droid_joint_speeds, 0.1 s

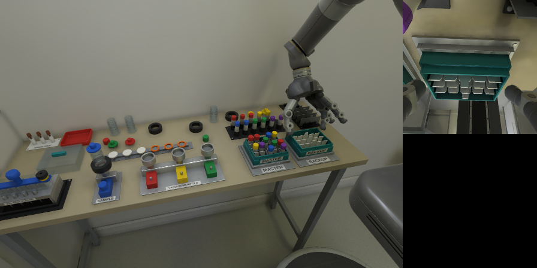R joints -27 40 -25 101 -11 94 55, 456 73 68, -57 -2 -82, 1 -100 1, 105, tips 0 -71 177, 30 115 164, 0 57 179, -30 115 164. Torso joints 721. Base. Camera -103 547 554, 77 -12 -62, -18 -98 -4

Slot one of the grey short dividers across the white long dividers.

[-0.50, -0.31, -0.88, 0.39, 0.75, -1.27, -0.10, 0.26, 0.000, 0.021, -0.006, 0.000, 0.000, 0.000, 0.000, 0.000, 0.000, 0.000, 0.000, 0.000, 0.013, 0.000, 0.000, 0.00]
